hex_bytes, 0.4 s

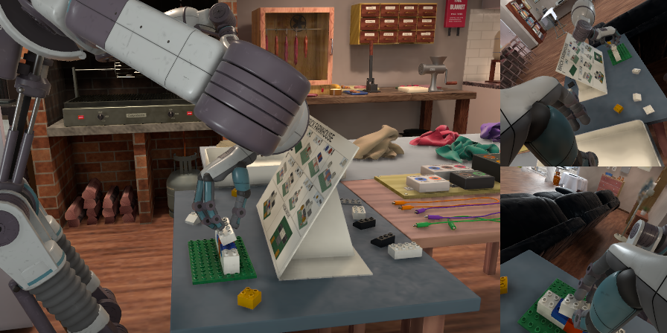R -59 353 878, 2 97 -25, -94 -6 -34, 16, tips 22 38 153, 33 71 152, 9 79 154. L -65 117 1541, 0 100 1, -43 -1 90, 46, tips 21 -25 153, 33 -91 155, 9 -91 154. Base. Camera 1224, 0 26 97, 100 2 0

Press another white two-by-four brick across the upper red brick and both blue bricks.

7C880E81E7F5925789FE48008008008008008008017F37FF8008008008008008009CD800800800800800800800800800800800800
